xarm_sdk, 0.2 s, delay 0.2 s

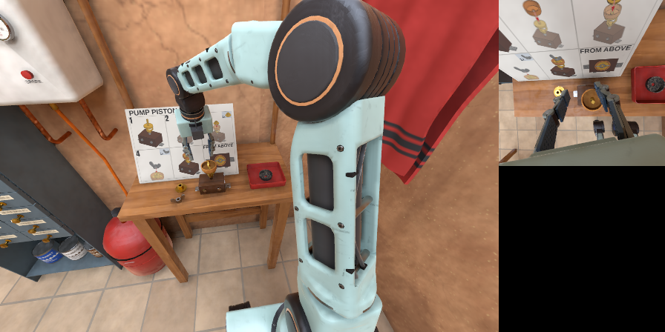R 545 229 166, 29 7 -95, 22 -98 -1, 60. Base. Camera 2 123 557, 75 -10 -66, -13 -99 0
arm.set_servo_cartesian([544.6, 229.2, 166.2, -179.6, -17.3, 12.5])
arm.set_gripper_position(367)
base.move(0.0, 0.0, 0.0)

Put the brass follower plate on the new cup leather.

arm.set_servo_cartesian([552.0, 310.1, 121.8, -179.6, -3.9, 7.8])
arm.set_gripper_position(247)
